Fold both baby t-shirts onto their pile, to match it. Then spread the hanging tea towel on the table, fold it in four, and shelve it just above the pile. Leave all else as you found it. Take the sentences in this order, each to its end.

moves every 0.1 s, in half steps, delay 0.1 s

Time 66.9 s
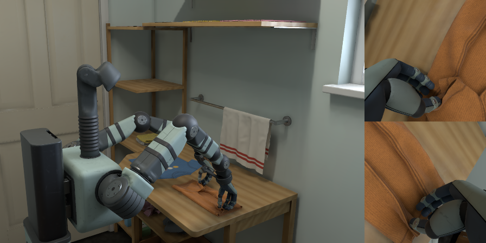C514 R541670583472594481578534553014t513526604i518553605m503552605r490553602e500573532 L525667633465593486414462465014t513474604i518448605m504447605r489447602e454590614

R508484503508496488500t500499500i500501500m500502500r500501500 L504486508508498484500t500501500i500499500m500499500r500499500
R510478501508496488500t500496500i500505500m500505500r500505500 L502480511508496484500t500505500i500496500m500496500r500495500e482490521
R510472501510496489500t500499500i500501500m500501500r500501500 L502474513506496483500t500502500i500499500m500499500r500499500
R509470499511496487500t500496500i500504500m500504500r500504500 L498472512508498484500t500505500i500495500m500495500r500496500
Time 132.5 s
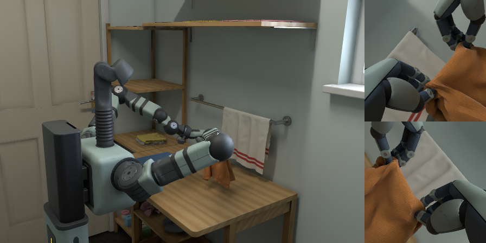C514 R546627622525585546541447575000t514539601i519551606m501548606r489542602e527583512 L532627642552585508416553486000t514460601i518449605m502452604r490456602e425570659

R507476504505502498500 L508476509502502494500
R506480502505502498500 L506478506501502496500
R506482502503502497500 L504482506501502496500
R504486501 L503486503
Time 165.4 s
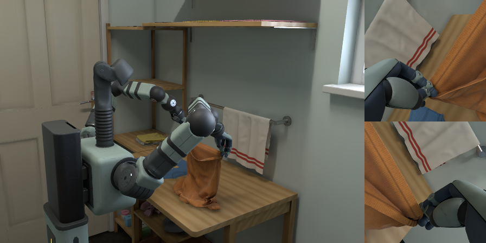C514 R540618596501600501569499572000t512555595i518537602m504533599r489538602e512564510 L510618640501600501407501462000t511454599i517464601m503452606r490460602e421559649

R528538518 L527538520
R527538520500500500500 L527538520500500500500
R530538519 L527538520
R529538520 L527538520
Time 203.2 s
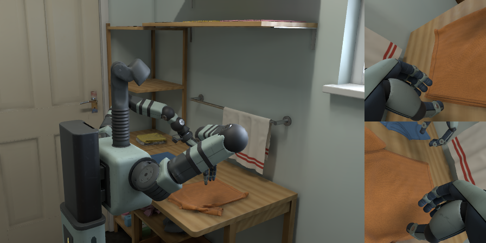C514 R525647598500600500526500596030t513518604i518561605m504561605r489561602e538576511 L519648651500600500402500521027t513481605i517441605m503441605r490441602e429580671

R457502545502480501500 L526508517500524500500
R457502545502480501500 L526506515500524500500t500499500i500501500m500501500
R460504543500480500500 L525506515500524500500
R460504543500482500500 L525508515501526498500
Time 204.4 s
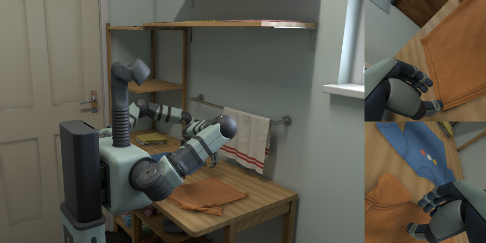C514 R500653626500600500489500599030t513518604i518561605m504561605r489561602e534577544 L534656660500600500423500564025t513479605i517442605m503442605r490442602e448588668

R471524528500488500500 L513522505500514500500
R471524528501490498500 L512520502501514498500
R474522525500490500500 L511522499501514498500
R478520522500490500500 L508520501500512500500
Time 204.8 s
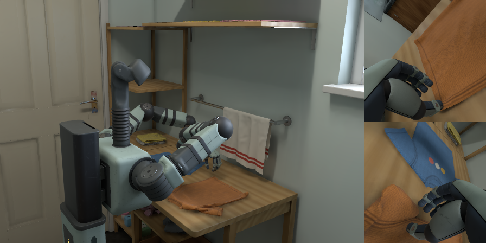C514 R494659632500600499481501598030t513518604i518561605m504561605r489561602e532580553 L537661661500600500431500572025t513479605i517442605m503442605r490442602e454592666

R480518521502492501500 L506518500502510501500
R482516517502494501500 L506514500502508501500
R489508509 L504506499500506500500
L501500498
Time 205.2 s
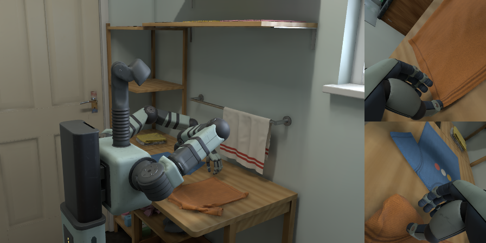C514 R490662636500600500476500597030t513518604i518561605m504561605r489561602e530583559 L539665661500600500436500577025t513479605i517442605m503442605r490442602e459595665

hold
hold
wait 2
R501500496
hold
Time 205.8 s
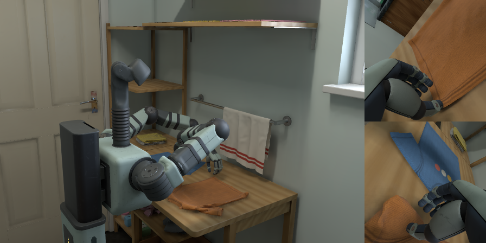C514 R490663637500600500476500597030t513518604i518561605m504561605r489561602e530584560 L539665662500600500437500578025t513479605i517442605m503442605r490442602e459595664

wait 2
R498500499500498500500 L499500497
R494502500 L499502497
R491504501 L499504497
R489504502501498498500
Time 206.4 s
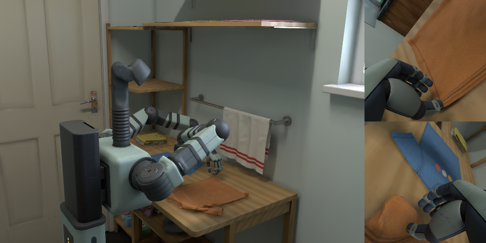C514 R490663637500600500475500597030t513518604i518561605m504561605r489561602e530584560 L539666661500600500437500578025t513479605i517442605m503442605r490442602e459596664

R490504503 L498502495
R490506503500498500500 L498504495
R490506503 L499504497
R491508501500498500500 L499506497
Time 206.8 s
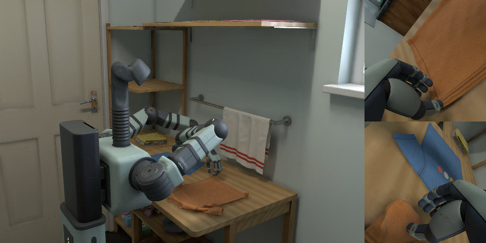C514 R488664638500600500474500597030t513518604i518561605m504561605r489561602e529585562 L539667661500600500437500578025t513479605i517442605m503442605r490442602e459596664

R493508502 L499506497
R496508501500498500500 L499506497
R496508499500498500500 L499506497
R497510497 L499508496
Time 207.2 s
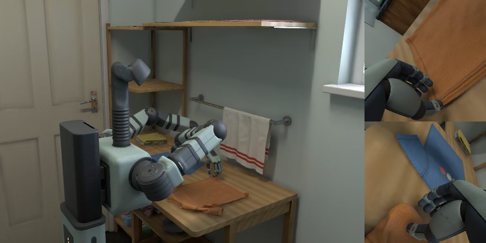C514 R486666639500600500473500596030t513518604i518561605m504561605r489561602e529586564 L539668661500600500437500578025t513479605i517442605m503442605r490442602e460597665

R499512497 L499508497
R499510497 L499508497
R501510498 L499508497
R499510497 L499508497
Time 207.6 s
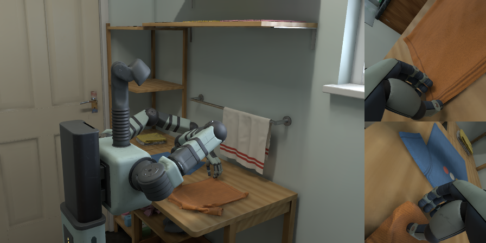C514 R486669639500600500472500596030t513518604i518561605m504561605r489561602e529587565 L539670661500600500437500578025t513479605i517442605m503442605r490442602e460598665

R499510497 L499508497
R499510497 L499506497
R499512497 L499506497
R499512497 L499508497
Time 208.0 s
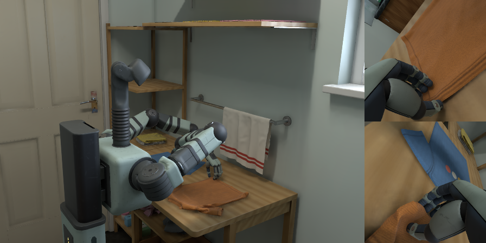C514 R486671639500600500472500596030t513518604i518561605m504561605r489561602e529589565 L539672661500600500437500578025t513479605i517442605m503442605r490442602e460599665

R501510498e506514502 L499508497
R499498497e503502499 L499496497
Re501498498
R501500498
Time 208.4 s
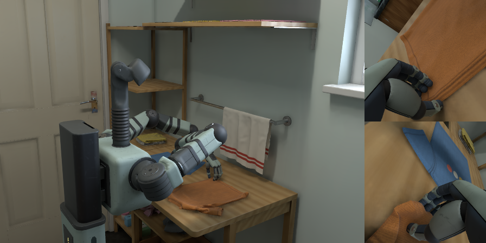C514 R486672639500600500472500596030t512518604i518561605m504561605r489561602e529590566 L539673661500600500437500578025t513479605i517442605m503442605r490442602e460599665

hold
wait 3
L499500497
R499502497 L499502497
R499504497 L499504497
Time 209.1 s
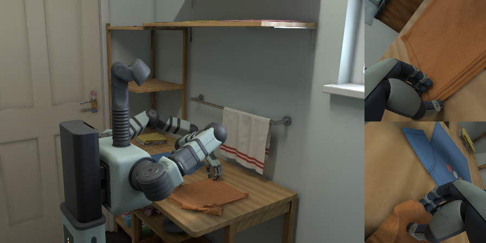C514 R486672639500600500472500596030t513518604i518561605m504561605r489561602e529589566 L539673661500600500437500578025t513479605i517442605m503442605r490442602e460599665

Rt500499501 L499504497
L499506497
R501504498
L498506499
Rt500499500
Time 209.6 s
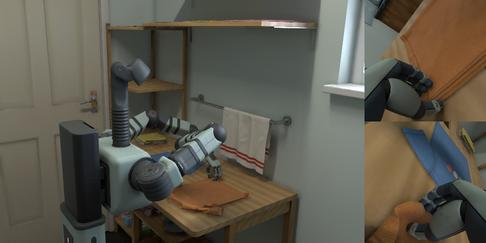C514 R486672639500600500472500596030t513518605i518561605m504561605r489561602e529589566 L539673661500600500437500578024t513479605i517443605m503443605r490442602e460600665

R501506496t500502500i500499500r500498500 Lt500498500i500502501m500502501r500501500
R502506494t500507499i500497500m500499500r500494500 L499506497t500491498i500503500m500501500r500505500
R502504494t501513497i500493499m500497499 Lt501483495i500507498m500504499
R502504494t502520494i499489497m500494498 L499506497t502477492i500512496m500507498r500505500
R500504494t502522492i499488496m500493498r500498500 L499506497
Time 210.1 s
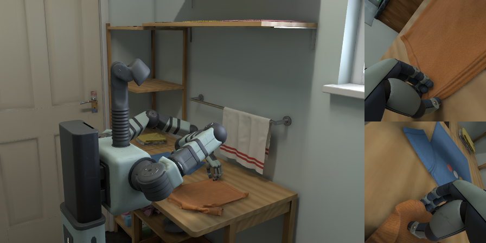C514 R486672638500600500472501596023t513523604i518558605m504560605r489556602e529589566 L539673661501600500437501578015t513472603i517445605m503444605r490446602e461600665

Rt502515494r500498500 L499504496r500502500
R499500496t501509497i500494499m500496500r500497500 Li500507498m500503499r500502500
R502502494m500497500 L499504496t501491496m500503499r500502500
R502502494t501508497i500492498m500497500r500497500 Li499508498m500504499r500502500
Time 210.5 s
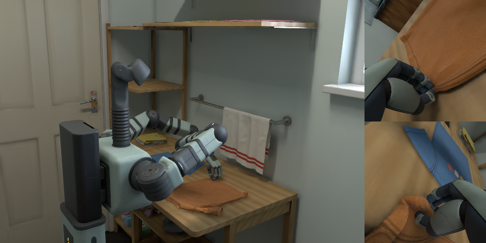C514 R486673637500600500472500596002t514538600i517551603m504553603r489554602e530590565 L539674661500600500437500578000t514462600i518450603m503449604r490449602e461600665

R501504492t501509497i500491498m500496500r500497500 L500506494t501490496r500502500
R501504492i500490497m500496499r500497500 L502506494i499508497
R501506492t501509496 L502506494i500509497m501504499r500502500
R503506492t501511496i500489497m500496499r500497500 Lt501489495
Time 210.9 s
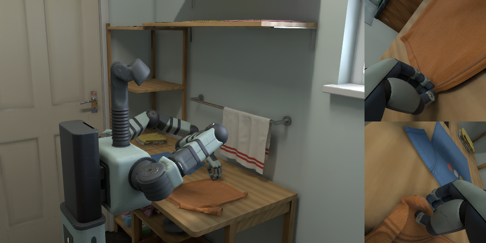C514 R486673637500600500472500596000t514538600i517551604m504551604r489551602e530589564 L540674660500600500437500578000t513462601i517451604m503450604r490451602e461600664

R501506490498498499500i499489496 L500506494
R501506490 L500506494t501488495m500504499
R501506490t501511495i499487496m500495499 L501506492i499509497
R503506491r500499500
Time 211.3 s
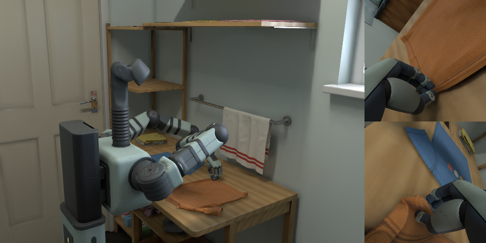C514 R487673636500600500472500596000t514539601i517552605m503551604r489548602e531589564 L540674660500600500437500577000t514463601i518451604m504451604r490453602e461600664

Li499510497r500501500
R502506494t501512494r500498500 L499504496m500504498
Ri499486495m500495498 Lt501487494
Rt501513494 Li500510496m500505498r500501500
hold
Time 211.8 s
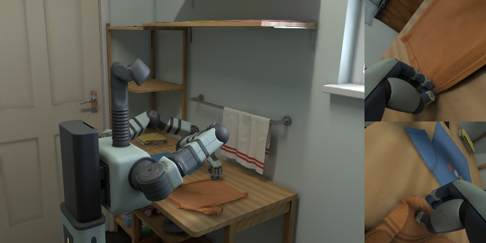C514 R487673636500600500472500596000t513539601i517551605m503550605r489546602e531589563 L540673659500600500437500578000t513463601i517451605m503451604r490454602e461600664

hold
Rm501495498 L499506497
R502502494 L499504497502500501500
R502498494500498500500 L499502497
R501492496504498501500 L499498496503500503500
R501486496504498501500 L499496496505500504500
R501482496504496499500r500499500 L499494496505500504500
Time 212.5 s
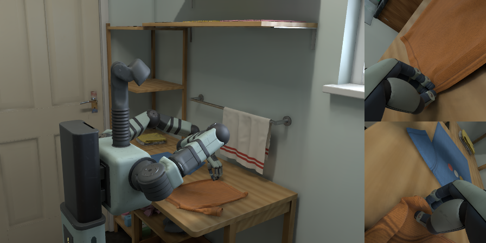C514 R487672635499600501471499596000t513539602i517551605m504549605r489546602e531589562 L540673659499600501437499577000t514463601i518451605m503452604r490454602e462599664

R499482496504496499500 L498490495
R502482494506496502500 L499488497506500502500i499511496
R502480494506496502500 L499488497505500504500
R504480493506496502500 L499490496505500504500
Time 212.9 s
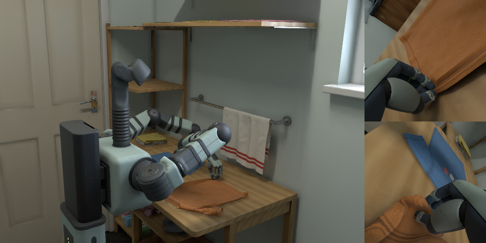C514 R488669635499600504468496595000t513538602i517551605m504549605r489545602e533587560 L540672659497600504437495577000t514463601i518451605m503452604r490454602e462597662

R505480491508494503500 L499490497507498504500t502486494
R507480486509494505500 L501490496508498507500
R512480479511492506500 L503488491510500508500r500501500
R518478472513492506500 L506488487512500508500
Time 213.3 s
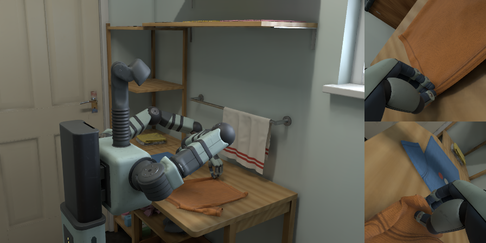C514 R489664633497599510465490593000t514539602i517551605m504549605r489545602e536587554 L540670659493599509436489576000t514462602i517450605m503452604r490454602e464595660

R522478465513492506500 L507488486512500508500
R524482462513492506500 L507492486511500510500i500512495m501505498
R523488464513490506500 L507494486511500510500
R522494465513490506500i500486495 L507496486511500510500
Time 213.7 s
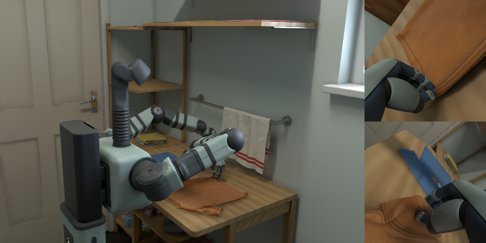C514 R493660627492598519460480589000t514539602i517551605m504549605r489545602e542588542 L542668657487598517438479575000t514462602i517450605m503452604r490455602e468592654

R521500469513492506500e526536443 L506498487512500508500
R517504470513492506500e523542446 L506500487512500508500
R515508474513492506500m500495498 L506500487512500508500
R515510474512490508500 L506502487509500510500t501486493
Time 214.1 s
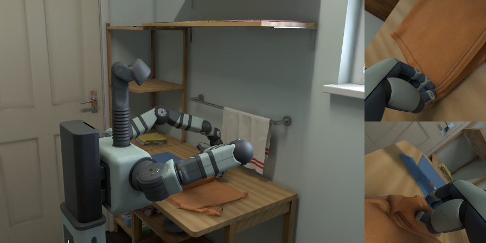C514 R498659621486596526456471585000t514539602i517551605m504549605r489545602e547595529 L543668655481595524439470573000t514462602i518450605m504453604r490455602e473592647

R515512475512490508500 L506502489509500510500
R513512479511492506500 L503504491510500508500
R508512482509494505500 L503502492510500508500
R507512486509494505500 L501502492508500507500
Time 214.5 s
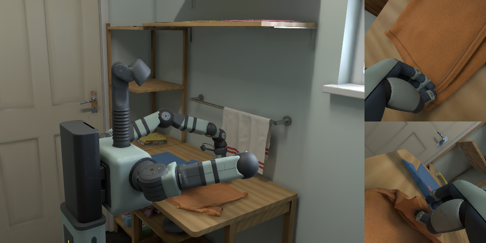C514 R501662616479592534452460578000t514539602i517551606m503549605r489545602e549602520 L545668653474592531442460571000t514462602i518451605m504453604r490455602e478593640

R506512487509494505500 L501504492507500504500
R506514487506496506500 L502504494507500504500
R504512489504496506500 L501504496507500504500
R503512492505496504500 L499504496505500504500
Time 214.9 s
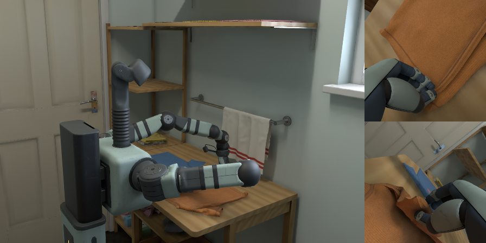C514 R503664613475589539451454574000t514539602i517551606m503549605r489545602e550607515 L546669651470588536444453568000t514463602i518451605m504453604r490455602e481595636

R502512494506496502500 L499504497505500504500
R502512494505496504500 L499502497505500504500
R500510494505496504500 L497502497505500504500
R499508496 L497502497
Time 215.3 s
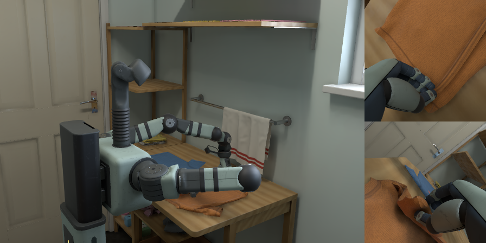C514 R505667611470586542450449570000t514539602i517551606m503549605r489545602e550610514 L546670651467585540445448566000t514463602i518451605m504453604r490455602e483597632

R498504499
hold
hold
hold
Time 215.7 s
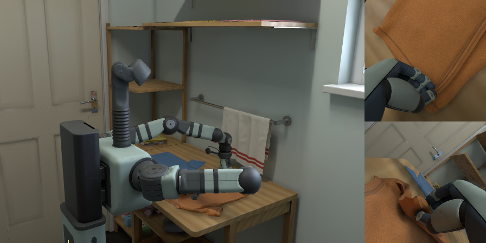C514 R505668611469585542450448569000t514539602i517551606m503549605r489545602e550612513 L546670650466585541446447565000t514463602i518451605m504453604r490455602e484598631

hold
hold
R497498503 L496500501
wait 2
L496498501
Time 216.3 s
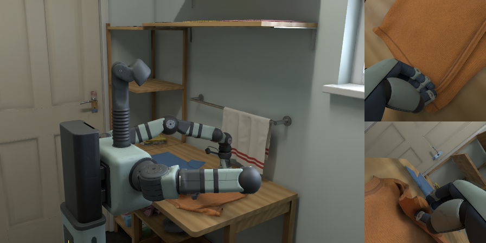C514 R505668611469585542450448569000t514539602i517551606m503549605r489545602e551612514 L546671650466585541446447565000t514463602i518451605m504453604r490455602e484598631

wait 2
R499498497 L497498497
R500498494 L499498496
R503498491 L503496492
R504498489 L503496491
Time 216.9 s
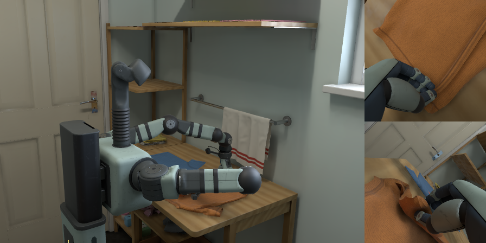C514 R505668611469585542450448569000t514539602i517551606m503549605r489545602e550611513 L547670650466585541446447565000t514463602i518451605m504453604r490455602e484598631

R504498489 L502498488
R504498489501500503500 L501498490
R504500489 L501496492
R503500491 L502496494500502500500
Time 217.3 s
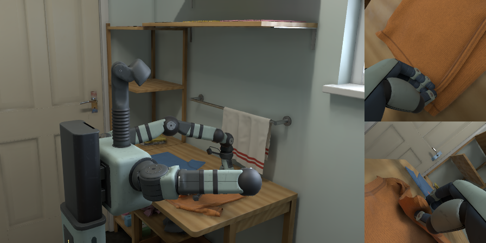C514 R507668608469585543450447568000t514539602i517551606m503549605r489545602e550611510 L548670648466585541446447565000t514463602i518451605m504453604r490455602e485599629

L499498496
hold
hold
hold
R501498498495500496500t501512495 L499498496495500496500t501487494i499511496
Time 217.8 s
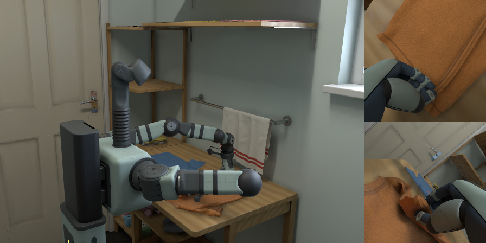C514 R507668607468585543450447568000t514539602i517551606m503549605r489545602e550612509 L548670647466585541447447566000t514463602i518451605m504453604r490455602e485599629

R502498494490500492500t501510496i500488496m500496498 L503498491492500493500t501489496i499510497m500503499
R502498494488500492500t500505498i500490497m500497499r500501500 L503498491492500493500t500493498i500508498m500502500r500499500
R502498494490502492500t499496501i500495499m501500500r500504500 L503498491492500493500t499502500i500503499m499499500r500496500
R503496492490502492500t498488502i499502499m500504500r500508500 L503498491490500492500t499511502i500497500m499495501r500492500
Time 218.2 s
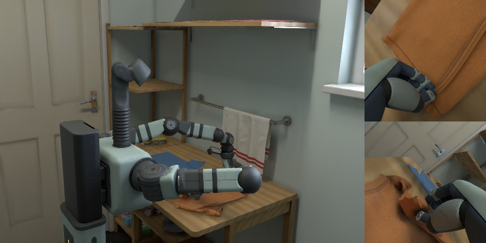C514 R508668606472588538448453571000t514538602i518551606m503549605r489545602e550609509 L550670645469587538445451568000t514463602i517451605m504452605r490455602e484599630

R504496493489502490500t498490502i499500499m500501500r500505500 L503498491490500492500t499509502i500499500m500498500r500495500
R504496493489500490500t499488502i500505500m500505500r500506500 L501498490492500493500t499511502i500495501m500495501r500494500
R504496493488500492500t500495501i500502500m500502500r500502500 L501498492492500493500t500504501i500498500m500498500r500498500
R503496491488502492500t500494500i500505500m500505500r500505500 L501498492492498491500t500505500i500495500m500495500r500495500
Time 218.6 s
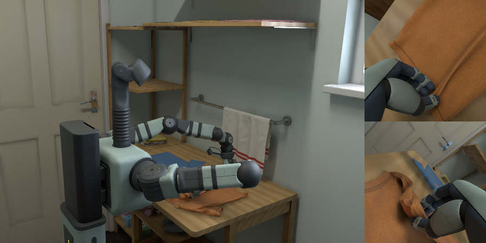C514 R509668605478592531447462575011t512528604i517551605m503551605r489552602e549604510 L551670643474591532443459571010t513472604i517449605m503449605r490449602e483598633

R505496491488502492500t500499500i500501500m500501500r500502500 L501498492490500492500t500501500i500499500m500499500r500499500
R505496491490502492500t500496500i500505500m500504500r500505500 L500496494490500492500t500504500i500496500m500496500r500496500
R505494491490502492500t500495500i500506500m500506500r500506500 L500498494490500492500t500506500i500494500m500494500r500494500
R505488491488502492500 L499490496491498490500t500506500
